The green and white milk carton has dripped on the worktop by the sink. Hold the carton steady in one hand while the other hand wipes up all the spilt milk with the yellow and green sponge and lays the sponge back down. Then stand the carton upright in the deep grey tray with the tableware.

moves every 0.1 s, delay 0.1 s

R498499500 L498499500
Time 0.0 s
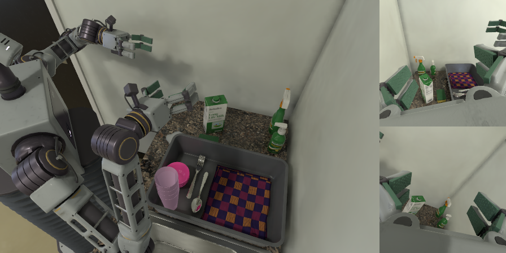C549 R489599373552508585582467452112e454690292 L458610443592508461465468412112e348652534

R498497500 L498497500
R499491500e500493500 L499491500e501494500
R499484500e499486500 L499484500e501486500
R498477499e499479500 L499477500e500479500
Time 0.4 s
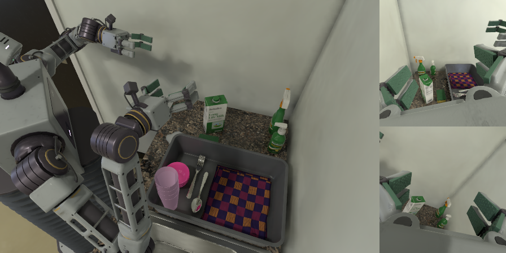C549 R489597373552508585582467452112e455688292 L458608443592508461465468412112e348651534

R498473499e502475499 L498474499e502477500
R498471500e504472499 L498471500e503476500
R499475500e502476500 L498475500e502478500
R499477500e500479500 L499477500e501479500
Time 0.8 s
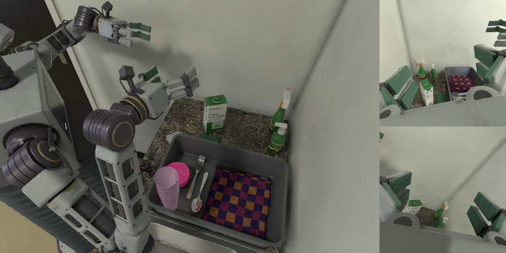C549 R489585373552508585582467452112e456675292 L458596443592508461465468412112e349639534

R499478500e499480500 L499478499e500479500
R498478500e499480500 L498478500e500479500
R498478500e499480501 L498478500e500480500
R498478500e499480501 L498478500e500480500
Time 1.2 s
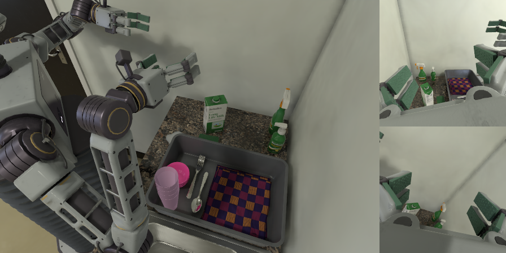C549 R489577373552508585582467452112e456669292 L458588443592508461465468412112e349632534

R498477500e499479500 L498477500e501479500
R498477499e499479500 L498477500e500479500
R498479499e498481501 L499479500e500479500
R499484500e495486502 L499484500e497482500
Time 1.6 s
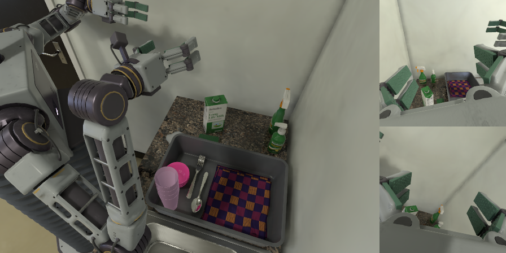C549 R489567373552508585582467452112e455658292 L458578443592508461465468412112e349621534

R499490500e496492502 L498490500e497489500
hold
hold
hold
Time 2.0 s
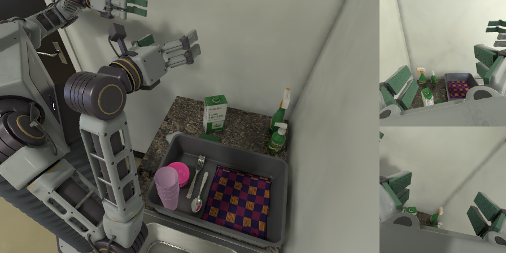C549 R489566373552508585582467452112e454656293 L458576443592508461465468412112e348618534

hold
hold
R502500503500501501500
R508503507499503502497
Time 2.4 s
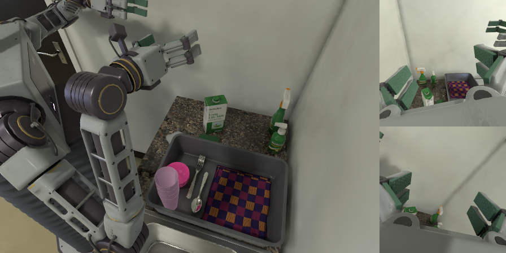C549 R490566373553508585582468452112e454656292 L458576443592508461465468412112e348618534

R519509513499507503500
R528513519499510505494 L499499500
R535518524498512507500
R539519526498513508497e513485502
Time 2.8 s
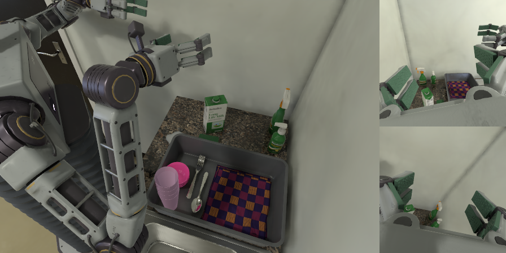C549 R501571381562514577577472443106e456652290 L458576443592508461465468412112e348618534

R541520526498513508500e516486509
R540520527498513508497e519487517 L498498500
R539520527498514508500
R539521527498514508500
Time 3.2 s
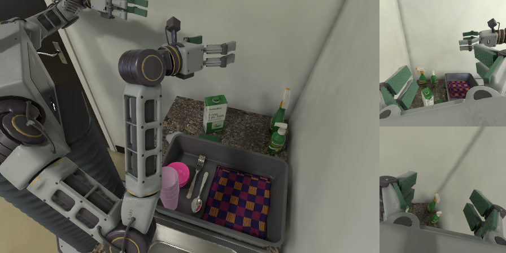C549 R519581392574524563568479429099e463646295 L458576443592508461465468412112e348618534

R535523528498514508500
R529526529498514509496
R518530531499514510500
R507532532500514511500e511499536
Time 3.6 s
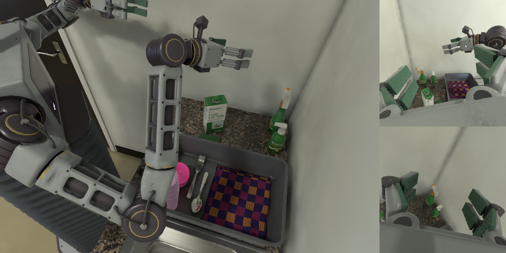C549 R532591402580535549556484419095e469644305 L458576443592508461465468412112e348618534

R495535532500514512500e512488526
R488538531500513512500e513479516
R486540528500512511500e512478512
R487543527500510511500e511480513
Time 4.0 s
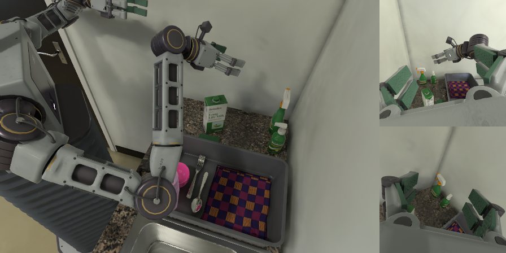C549 R530609417581550531539493408095e475638317 L458576443592508461465468412112e348618534

R490545526500508510500e509482511
R493547525500506509500e508482510
R495547523500505508500e507483510
R496548522500504507500e505489512
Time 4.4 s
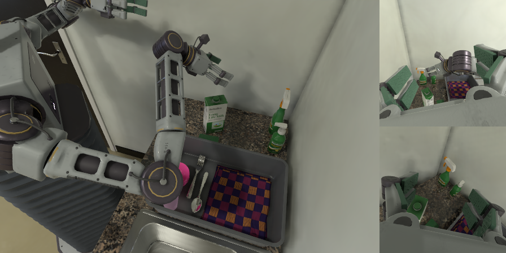C549 R527626426578559523530497405095e478632320 L458576443592508461465468412112e348618534

R496548521500504506500e502498516
R496548521500504506500e500505521
R496544520500503506500e500503521
R496538517500503506500e500502519
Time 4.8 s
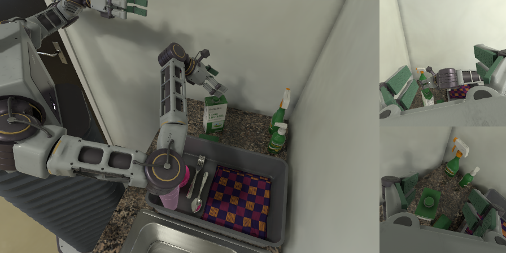C549 R526647436574566517523499403095e479630326 L458576443592508461465468412112e348618534

R497526512500502504500e500501515
R497517507e499504511
R498506502500500501500
hold
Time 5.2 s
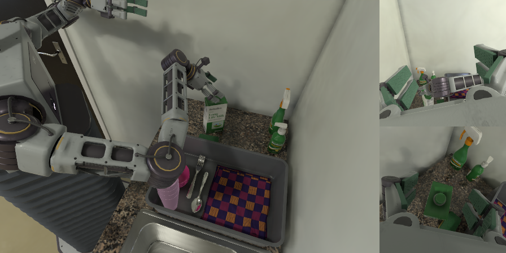C549 R526658441571569515521500402095e479631332 L458576443592508461465468412112e348618534

hold
R500499499
R500500499
R500503499
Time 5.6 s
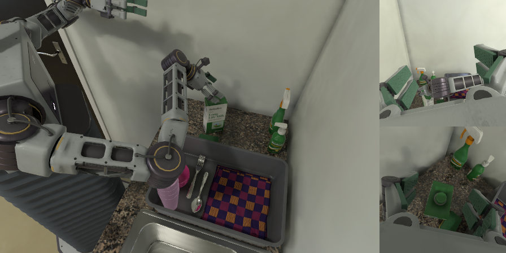C549 R526658441571569515521500402095e479631332 L458576443592508461465468412112e348618534

R501508499500500500495
R503517499
R504524500500500500492e499503501
R505529500
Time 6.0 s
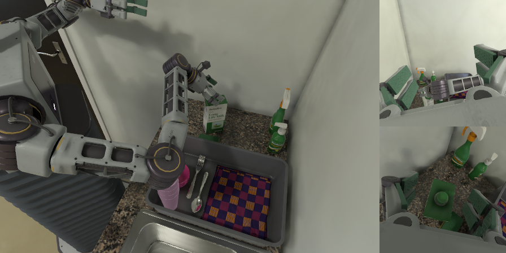C549 R527666441570570514521500402095e478633332 L458576443592508461465468412112e348618534

R505529499
R504530500e500500503
R504528499501500500492e501497503
R504519499e500500503
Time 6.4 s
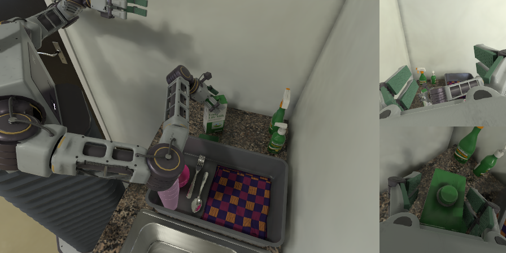C549 R530678441571569514520500402082e478633333 L458576443592508461465468412112e348618534

R501513498500500500500
R500505499
hold
hold
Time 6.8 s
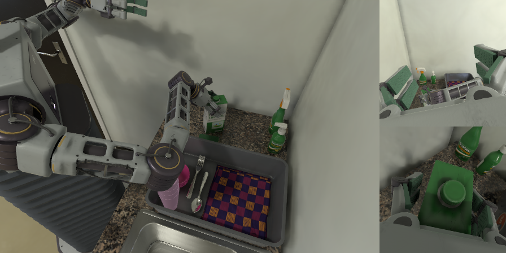C549 R530682441571569514520500402083e478634333 L458576443592508461465468412112e348618534

R499498499500500500460
R499498499500500500460
R500498499500500500460
R500498499500500500460
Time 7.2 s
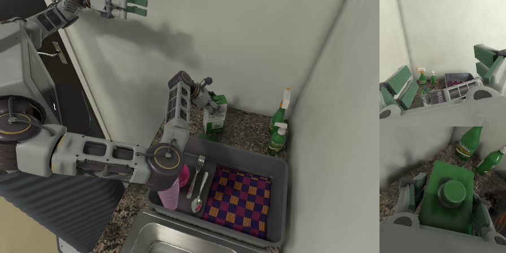C549 R530682441571569514520500402061e478634333 L458576443592508461465468412112e348618534

R499499499501500500490
R499499499501500500490
R499499499500500500490
hold
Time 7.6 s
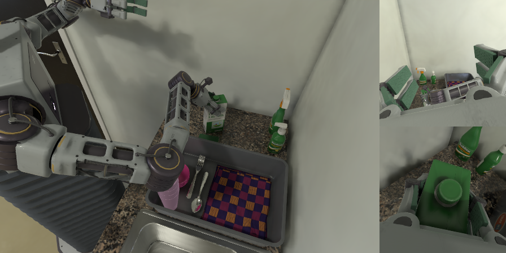C549 R530682441571569514520500402059e478634333 L458576443592508461465468412112e348618534

hold
hold
hold
hold
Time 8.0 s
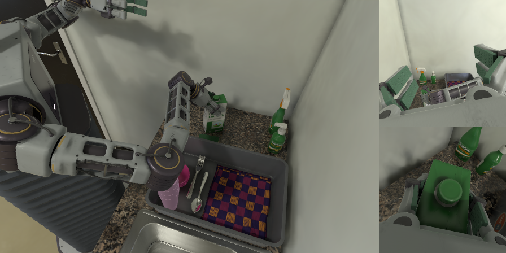C549 R530682441571569514520500402059e478634333 L458576443592508461465468412112e348618534

R499498499
R499493499
R500486498
R502474493500503500500
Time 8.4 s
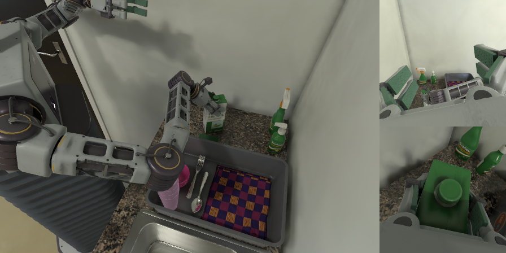C549 R530681441570570514520499402059e478634333 L458576443592508461465468412112e348618534

R504466486501506499500 L499499498
R506462476501510499500 L502504498501500500500
R508464468500513500500 L506511498501501501491
R510465464500515500500 L515522499502502503500
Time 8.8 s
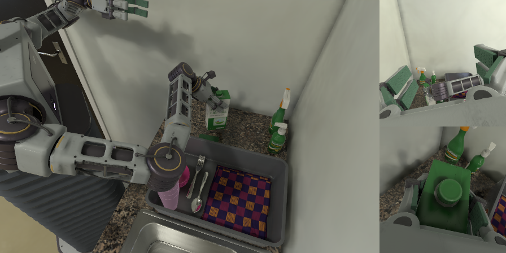C549 R533667432572570505507500400059e480629329 L459578443591509460465468412109e348619534

R511466463501516500500e505481492 L522533500504503504488
R512466463501516499500e506473490 L528541500505503505500
R511467463500516499500e506469490 L529545500505503505495
R510467463500516500500e505466491 L529545499505503506500
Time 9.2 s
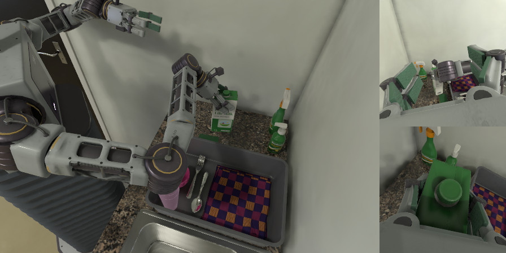C549 R537655417571569489485500401059e481620324 L470595443589517457463472412092e352623532

R510466463500516500500e503472491 L529547499505503506496
R510466465500515500500e502472493 L529544496505503506500
R508471469500514500500e501476494 L529546493505502506497
R506477477500510499500e501481498 L528546491505500506500
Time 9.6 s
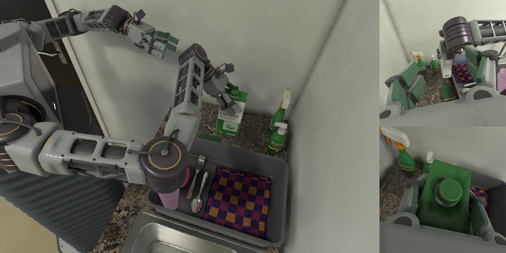C549 R541644405568570476467500406059e482611320 L482612442585526455461474412086e358627530

R503485485500507499500e500488498 L528545489505499506500
R501491493 L528546487506498506497
R499494498 L527542485506498506500
L526546483506498507500
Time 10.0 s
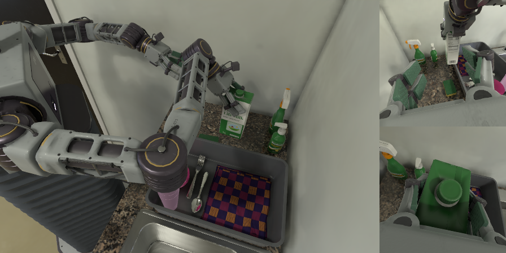C549 R543639399566569471459500409059e482605318 L496635436582539459464479409082e372635523

L525545483505498506500
L524545484505497506500
L524545486506498507500
L523546487506498507500
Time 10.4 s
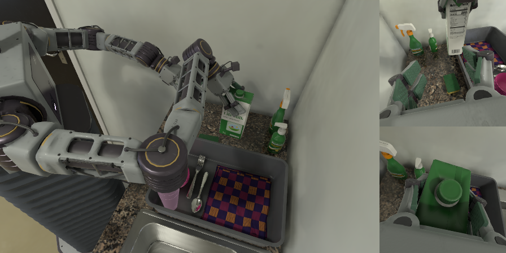C549 R543640399566569470459500409059e482605318 L507655429579549464468483407082e384640514

L523547489506499507500e524511475
L522548490506500507500
L521547491505500506500
L519545493505500506500
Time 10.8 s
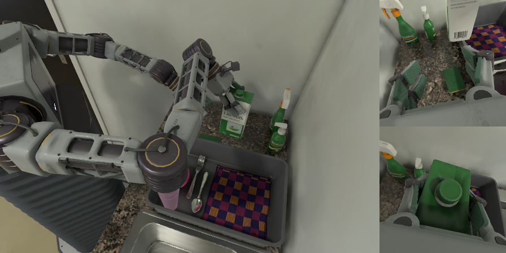C549 R543640399566569471459500409059e482605318 L517676425574560469470488405082e393644503

L517540494505500506500
L512529496504500504500
L507517497502499502500
L502506500501499501500
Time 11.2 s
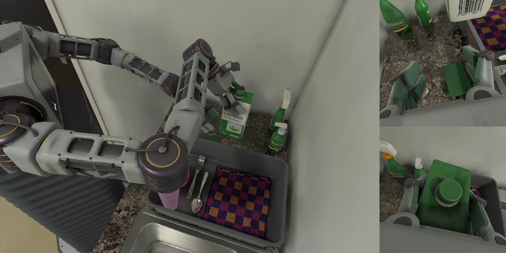C549 R543640399566569471459500409059e482605318 L523690422570566472470492405082e399645496

hold
hold
hold
hold
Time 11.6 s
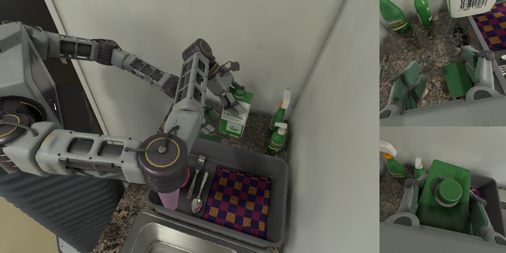C549 R543640399566569471459500409059e482605318 L523690422569567473470492405082e400645496

hold
R497496500 L498497501
L497496501
R497495501
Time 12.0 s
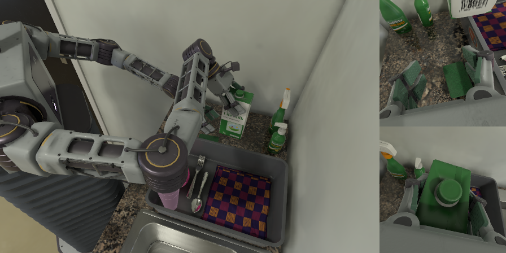C549 R543639399566569471459500409059e482605318 L523690422569567473471492405082e400645496

R497496501
hold
hold
L498504498
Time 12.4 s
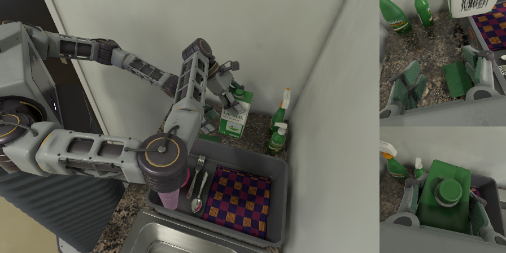C549 R543639399566569471459500409059e482605318 L523690423569567473471492405082e399645496

L498512495
L498524492
L498531489
L497534489
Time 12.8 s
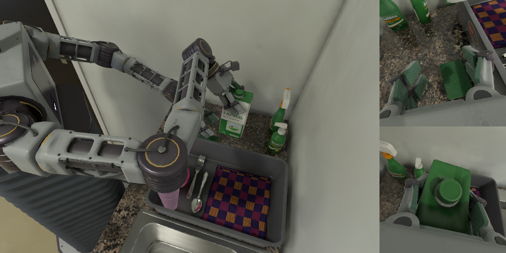C549 R543639399566569471459500409059e482605318 L523699419569567473470492405082e400649492

L497530490
L496523492
L496514495
L497506498
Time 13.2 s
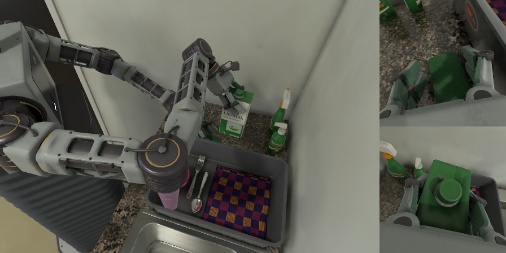C549 R543639399566569471459500409059e482605318 L522709416569567473470492405082e400652488

hold
L498498500
L498498500500500500460
L498498500500500500460
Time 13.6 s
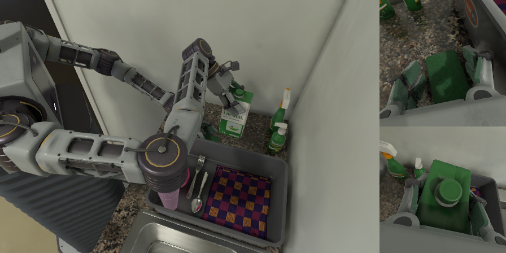C549 R543639399566569471459500409059e482605318 L522710416569567473471492405079e399653487

L498498500500500500460
L498498500500500500473
hold
hold
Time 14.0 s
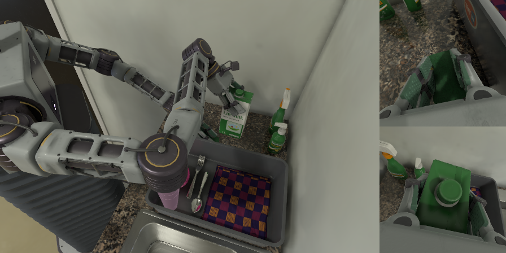C549 R543639399566569471459500409059e482605318 L522710416569567473471492405039e399653488

hold
hold
hold
hold
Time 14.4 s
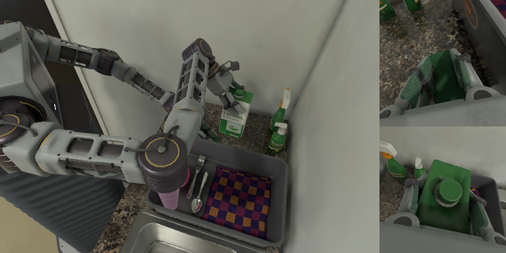C549 R543639399566569471459500409059e482605318 L522710416569567473470492405039e399653487

hold
hold
L499499501
L499494502
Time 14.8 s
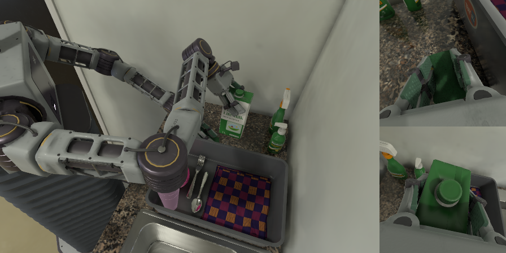C549 R543639399566569471459500409059e482605318 L522710416569567473470492405039e400653488

L497489505
L487484510e491499513
L474482514500499500500
L459489515500497500500
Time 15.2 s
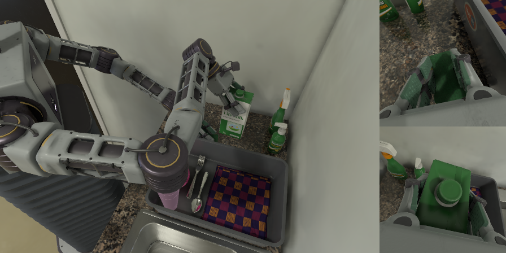C549 R543639399566569471459500409059e482605318 L517705419569567473471492405039e395653493

L450496511500497499500
L445502503500497500500
L446503496500496500500
L454508491500497500500
